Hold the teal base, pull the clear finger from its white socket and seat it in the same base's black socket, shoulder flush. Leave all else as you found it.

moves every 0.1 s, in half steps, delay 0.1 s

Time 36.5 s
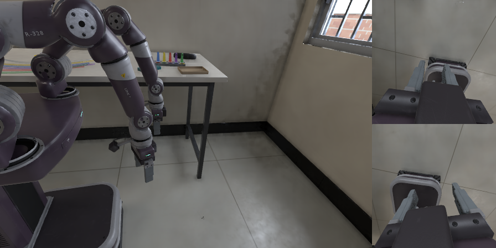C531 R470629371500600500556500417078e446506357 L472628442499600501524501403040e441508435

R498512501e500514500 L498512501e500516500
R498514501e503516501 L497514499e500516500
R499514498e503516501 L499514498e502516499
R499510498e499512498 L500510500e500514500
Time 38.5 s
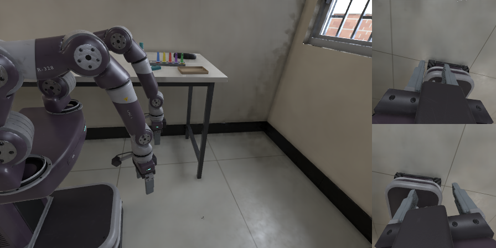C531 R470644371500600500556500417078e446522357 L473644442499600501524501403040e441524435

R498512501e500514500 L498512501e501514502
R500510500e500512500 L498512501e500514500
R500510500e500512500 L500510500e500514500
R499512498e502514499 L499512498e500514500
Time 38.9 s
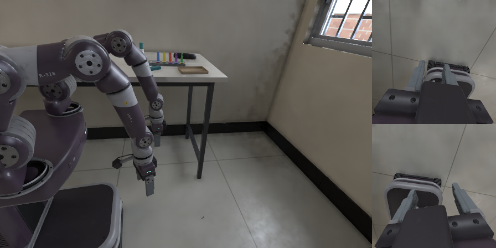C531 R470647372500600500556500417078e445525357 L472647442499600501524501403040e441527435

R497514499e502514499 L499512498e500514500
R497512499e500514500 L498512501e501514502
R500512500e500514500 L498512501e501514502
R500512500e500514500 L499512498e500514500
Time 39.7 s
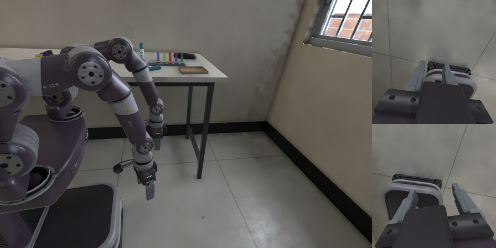C531 R470652371500600500556500417078e445531357 L473652442499600501524501403040e441533435

R499504498e499508498 Le498508501
Re497504497 Le496504500
Re497504499 L499498498e497504499
Le500502500
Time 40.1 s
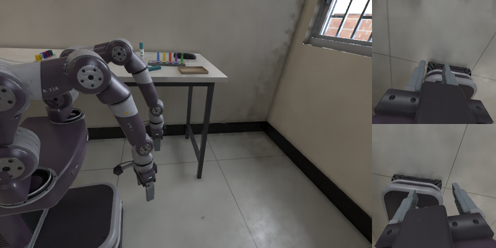C531 R470654371500600500556500417078e445532357 L472653442499600501524501403040e440534435

Re501502502 Le500502500
hold
hold
hold
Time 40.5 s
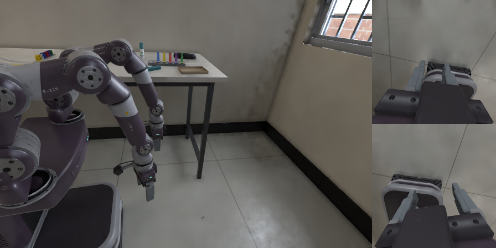C531 R470654371500600500556500417078e445532357 L472653442499600501524501403040e440534435

R498502501 L500502500
R498510501e500512500 L500510500e501512502
R500518500e500520500 L500518500e500520500
R499524498e499526498 L498524501e498526501
R499530498e500532500 L500528500e498532501
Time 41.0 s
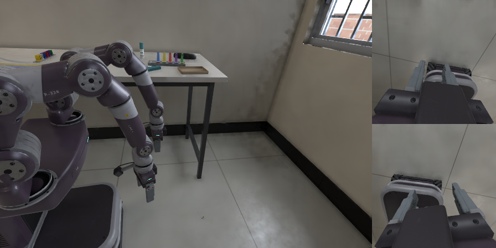C531 R470656372500600500556500417078e445535357 L473656442499600501524501403040e440537435

R498538501e500540500 L499538498e500540500
R500544500e503546501 L499544498e503546501
R500552500e505550502 L497552499e505550502
R500552500e505550502 L498552501e505550502
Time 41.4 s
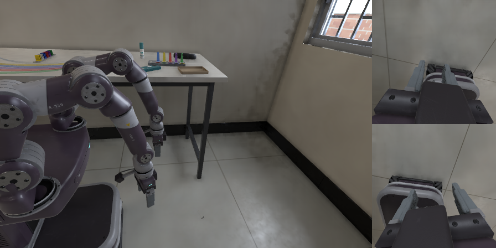C531 R470664371500600500556500417078e445543357 L473664442499600501524501403040e440545435

R500542500e500544500 L500542500e501544502
R500540500e500542500 L500540500e500544500
R500542500e500542500 L500540500e500544500
R498542501e500544500 L500542500e500544500
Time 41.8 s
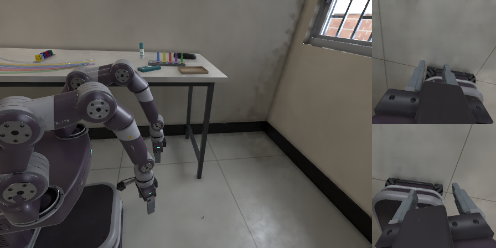C531 R470675371500600500556500417078e446553357 L472675442499600501524501403040e441555435

R497542499e500544500 L499542498e500544500
R499538498e499540498 L499538498e498542501
R500542500e500544500 L498540501e498544501
R500544500e500546500 L498544501e501546502
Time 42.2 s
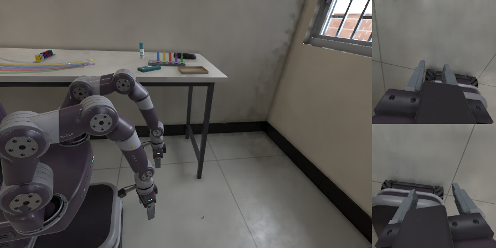C531 R470684371500600500556500417078e445562357 L473684442499600501524501403040e441565435

R500544500e502546499 L500544500e503546501
R500540500e500542500 L500540500e500542500
R500542500e500544500 L500542500e500544500
R500542500e500542500 L500542500e500544500
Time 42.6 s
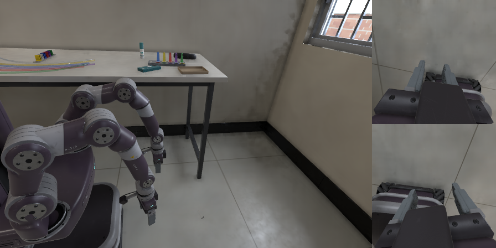C531 R470694371500600500556500417078e446572357 L472693442499600501524501403040e441574435

R500542500e500542500 L499542498e500544500
R497542499e500544500 L499542498e500544500
R497540499e500542500 L498540501e500542500
R500538500e500540500 L498538501e501540502
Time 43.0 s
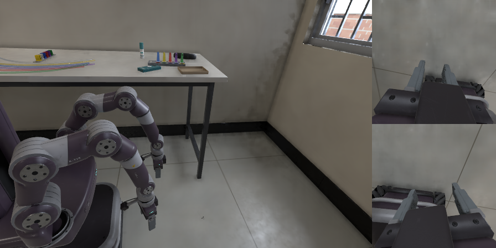C531 R470703371500600500556500417078e446582357 L472703442499600501524501403040e441584435

R500538500e502540499 L500538500e501540502
R500538500e500540500 L500538500e500540500
R500538500e500540500 L500538500e500540500
R500540500e500542500 L500538500e500540500
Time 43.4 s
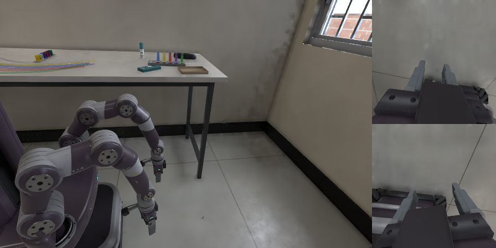C531 R470712371500600500556500417078e445590357 L472712442499600501524501403040e441592435

R500538500e500540500 L500538500e500540500
R500540500e500540500 L499540498e500542500
R500540500e500542500 L499540498e500542500
R500542500e500542500 L500540500e501542502
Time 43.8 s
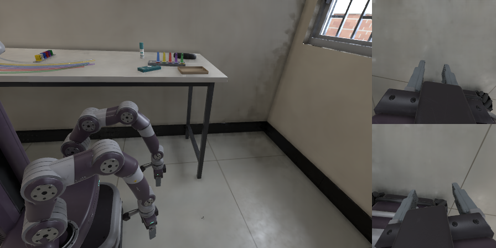C531 R470721371500600500556500417078e446599357 L472720442499600501524501403040e441601435

R500536500e500538500 L500536500e499540503
R497536499e500538500 L498536501e498540501
R500536500e499538498 L500536500e500538500
R500534500e497536499 L500532500e500536500
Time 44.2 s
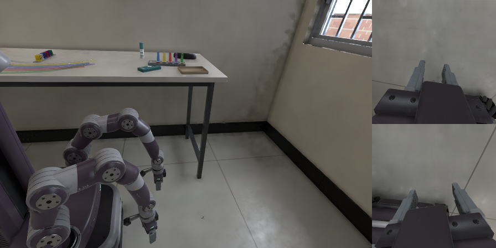C531 R470729371500600500556500417078e445608357 L472729442499600501524501403040e440610435

R500526500e497530497 L500526500e496530500
R498518501e497522497 L500520500e496524500
R500510500 L500510500
hold
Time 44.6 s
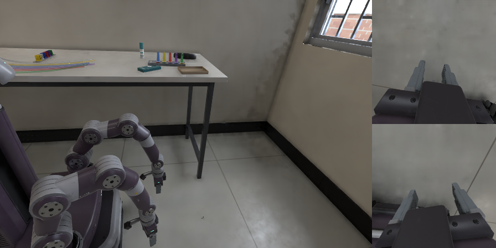C531 R470735371500600500556500417078e445614357 L472735442499600501524501403040e440616435

hold
hold
hold
R514506503503498497500 L514502497492486501500
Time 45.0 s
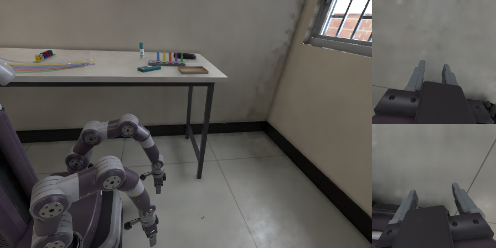C531 R470736371500600500556500417078e445614357 L472735442499600501524501403040e440617435

R528512506507496491500 L532502494484470502500
R543516511510496487500 L546504491477458502500
R551518517512496487500 L554504490473448502500
R554520518511494485500 L560506488471446503500
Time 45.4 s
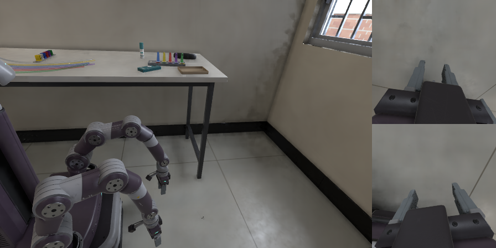C531 R477739373506600506558501418078e447617356 L480736440499599488547490412040e442620437

R555520521513494484500 L563504486470444501500
R554518524515494483500 L563506486470444501500
R553518527513494484500 L563506486468442501500
R552516529512494482500 L564508488468442501500
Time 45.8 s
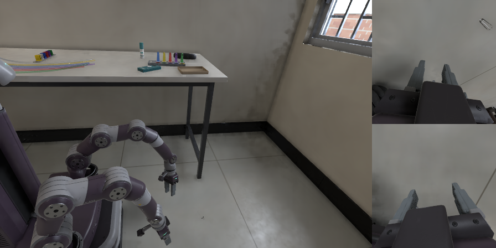C531 R488743378516597515562502421078e450624355 L493738437506594468578475442040e447628443

R551516532513494484500 L564508488470444501500
R552516534515494483500 L564510488470444501500
R550516534515494483500 L563512486470444501500
R548514535515494483500 L563512486468442501500
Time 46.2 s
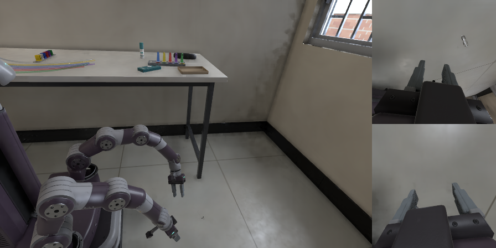C531 R499748385526593525565502424078e448635353 L507740435520586453594469485040e450638447

R547514538513494484500e495556498 L563514486468442501500e504530505
R546514540513494484500 L562516489470442501500
R546514542514494482500e501558502 L562518489471442503500e504526500
R544512541514494482500 L561518487470444501500
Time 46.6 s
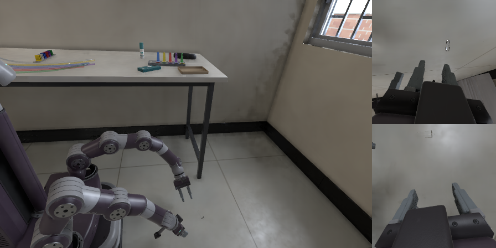C531 R510752393534587534569502427078e447648353 L520743432540575448591473531040e452647448

R542512542513496484500 L559522486470444501500
R536510538512496487500 L551520487473448502500
R532506533512496487500 L543520490479458502500
R525504525509496490500e506532504 L544524485489476500500
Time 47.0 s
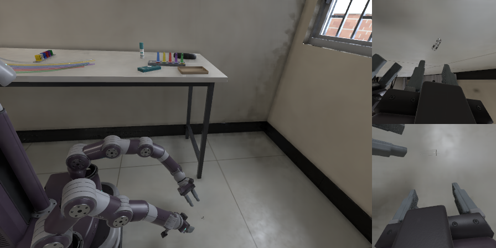C531 R518755401542580543571500430078e448660354 L532748429558566452573486567040e455656445

R516504520505498492500 L543528483496490500500
R508500510504498494500 L528518489e492550486
Le490526491
L500498500
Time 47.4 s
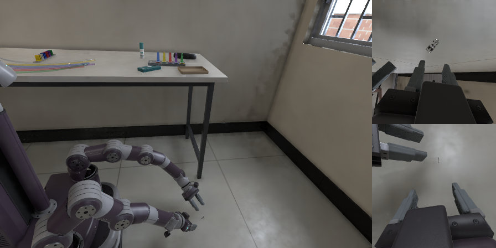C531 R521756404545576546572500431078e448665354 L539753427561564453568489573040e455667442

R498500501
hold
hold
R501498502 L501500502
R503498501
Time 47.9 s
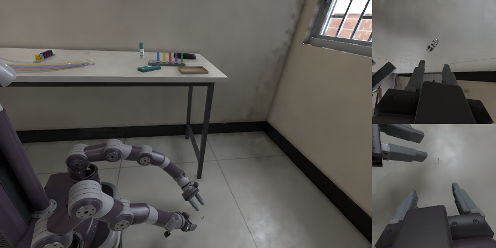C531 R521756404545576547572500431078e448666354 L539753427561564454567488573040e455667442

hold
hold
hold
L501506497501504497494
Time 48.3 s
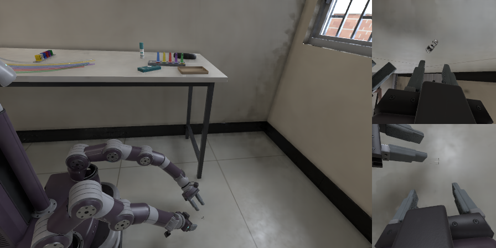C531 R521756404545576547572500431078e448666354 L539753427561564454567488573040e455668442

L503516492501510497500
L502526489501514497500
L502532489501516497500
L501536491501512497500
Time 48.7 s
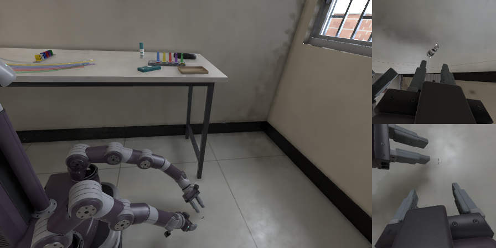C531 R521756404545576547572500431078e448666354 L540757425558564450573487567034e455674442

L500532496
L501524497
L499516498502500499500
L500506500
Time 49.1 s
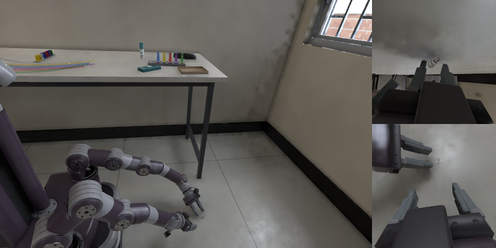C531 R521756404545576547572500431078e448666354 L540764424556564447575486564034e452686441

hold
L500498500
hold
L499498498500500500490
L500500500
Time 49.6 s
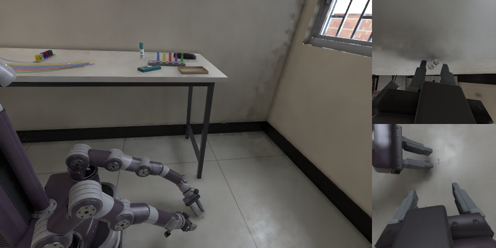C531 R521756404545576547572500431078e448666354 L540764424557564448575485564034e452688441

L500502500499500498487
hold
L498500501500500500500
hold
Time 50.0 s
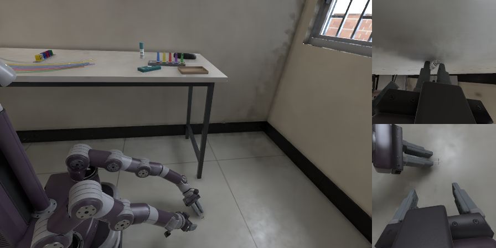C531 R521756404545576547572500431078e448666354 L540765424557563447575485564019e451689441

hold
hold
L500500500500500500481
hold
L497500499
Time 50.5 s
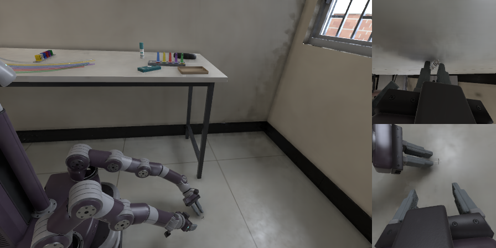C531 R521756404545576547572500431078e448666354 L540765424557563447575486564014e451690441

hold
hold
hold
R490488495497500503495 L496484500
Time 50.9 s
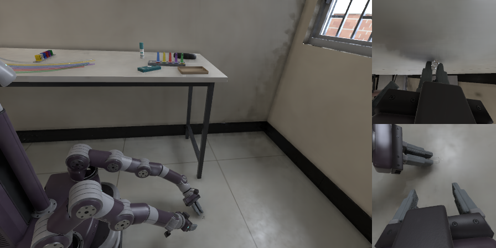C531 R521756404545576547572500431078e448666354 L540765424557563447575485564013e451690441

R479480491492500507500 L494466502
R472470487489500511500 L490440506504504499500
R465466486486500514500 L481430507509510496500
R459462488484500515500 L481436505523524487500
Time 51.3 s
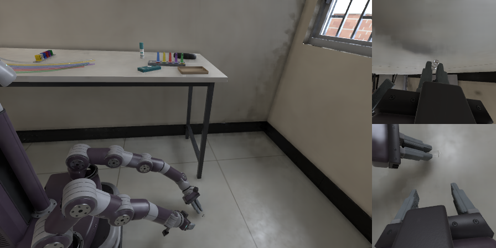C531 R518752402541580543572500431073e449657355 L539759425557563448576484563013e454678442

R457464489484498515500 L482452505537540479500
R458464491484498515500 L482462505544546475500
R455464494485500517500 L482462505545548472500
R455464496485500517500 L480464503545548472500
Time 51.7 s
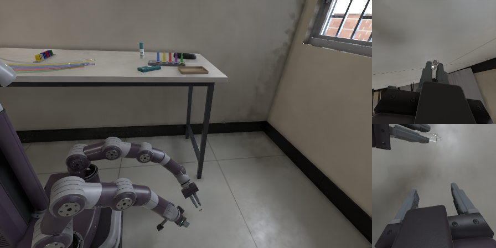C531 R509744400533588534573499432073e452639359 L535748426554568450584461537013e454662442

R454464498484498515500 L479466506546548474500
R454462503489500511500 L479466506547548473500
R455462505 L477468507547548473500
R455460507 L474468506547548473500
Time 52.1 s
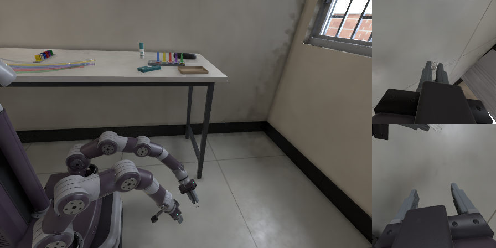C531 R500736400524594526573500432073e454624365 L531741427552573456578439491013e452651441

R457462510 L474470506546546474500
R461468511 L472472506546546474500
R468472510 L471474507545548472500
R475478507 L471474507545548472500
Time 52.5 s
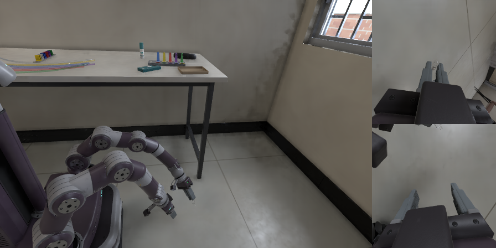C531 R491729402524594525573500432073e448615366 L525735429554576464554436446013e446642439

R483484506 L469478508546548474500
R491492504 L468480506547548473500e462480489
L468482506546546474500
L465484505546546474500
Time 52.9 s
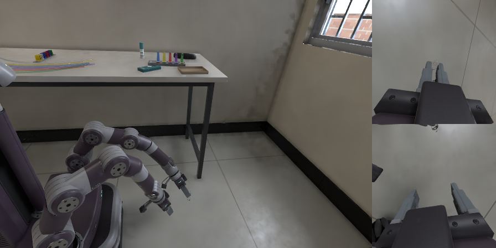C531 R487725403524594525573500431073e446611366 L518731431558576471517453413013e438637437

L466486507545546472500
L470490505540542476500
L475492503533534481500e466504496
L479494502526526484500e478498498
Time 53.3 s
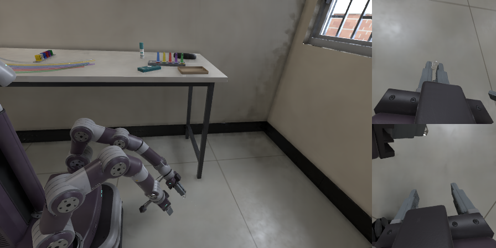C531 R487726403523594525573500432073e446611367 L511728432564573475481484403013e426637435

L485496501517518489500e487498501
L492498501509510495500
L498498501504504499500
L500498500
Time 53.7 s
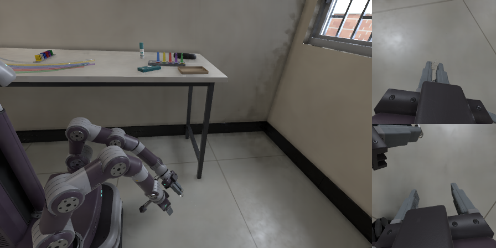C531 R487726403523594525573500432073e446611367 L508728432566571476466499406013e423637434

hold
hold
R500494500 L500494500
R500488500e503488501 L500488500e500490500
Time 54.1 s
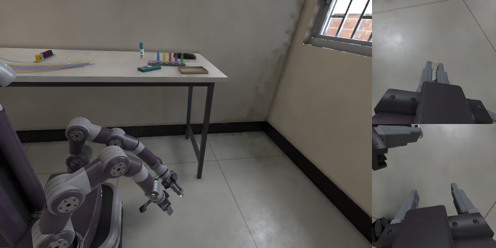C531 R487725403523594525573500432073e446611367 L508728432566571476466500406013e423637434

R500480500e503482501 L500480500e500482500
R500474500e503476501 L500474500e502476499
R500468500e501470502 L499468498e500470500
R500460500e500462500 L499460498e500462500
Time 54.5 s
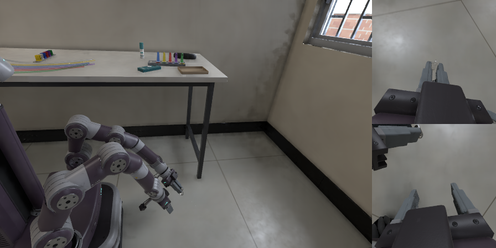C531 R487721403523594525573500432073e446607367 L508723432566571476466500406013e422633434

R500454500e500458500 L500454500e500458500
R500450500e500452500 L500448500e500452500
R500444500e500446500 L500442500e500448500
R500446500e500450500 L500446500e500450500
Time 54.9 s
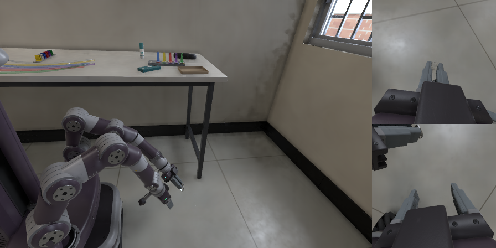C531 R487711403523594525573500432073e446598367 L508713432566571476466500406013e422624434

R497454499e500456500 L500456500e503456501
R500456500e501458502 L499456498e500458500
R500456500e503458501 L497454499e500456500
R500454500e501456502 L498454501e501456502
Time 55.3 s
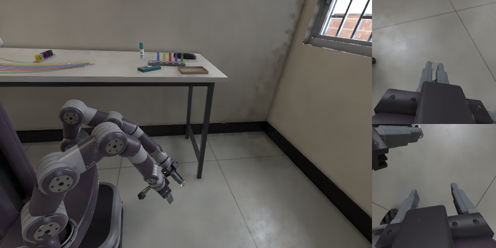C531 R487701403523594525573500432073e446588366 L508703432566571476466500406013e422614434

R499456498e500458500 L500456500e503458501
R499454498e500456500 L500454500e500458500
R500452500e500454500 L499452498e500456500
R500454500e501458502 L500454500e502456499
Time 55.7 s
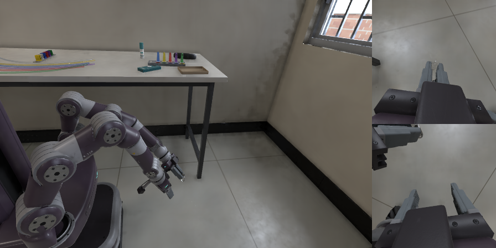C531 R487691403523594525573500432073e446578366 L508693432566571476466500406013e422604434

R498456501e501458502 L500456500e501458502
R498456501e501458502 L500456500e500458500
R500454500e500456500 L499454498e500456500
R499458498e502460499 L497456499e500458500
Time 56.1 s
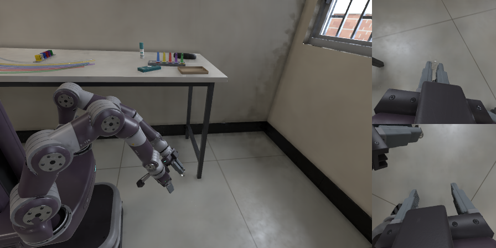C531 R487682404523594525573500432073e446568367 L508684432566571476466500406013e422595434

R499458498e502460499 L498456501e501458502
R499456498e500458500 L500456500e501458502
R500456500e500458500 L500456500e502458499
R500458500e501460502 L499458498e500460500
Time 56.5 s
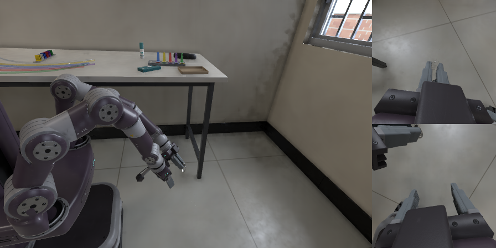C531 R487672403523594525573500432073e446559366 L508675432566571476466500406013e422586434

R500458500e501460502 L499458498e500460500
R500458500e500460500 L500456500e500460500
R497460499e500462500 L500458500e501462502
R497458499e500460500 L500458500e500460500
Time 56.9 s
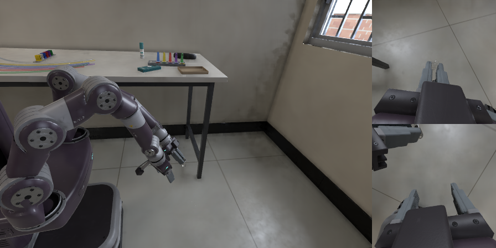C531 R487664403523594525573500432073e446551367 L508666432566571476466500406013e422577434

R500456500e500458500 L499456498e500458500
R500456500e501460502 L497456499e500458500
R499460498e503460501 L498458501e501460502
R499458498e501460502 L500458500e503460501
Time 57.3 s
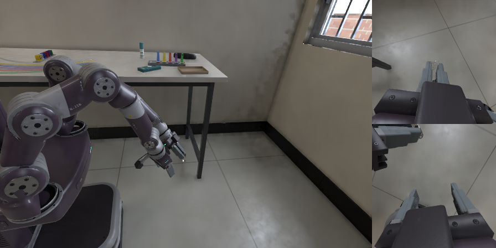C531 R487655403523594525573500432073e446542366 L508657432566571476466500406013e422568434

R500456500e500458500 L499456498e502458499
R498458501e500460500 L499458498e500460500
R497458499e500462500 L500458500e500462500
R499460498e500462500 L500460500e501462502
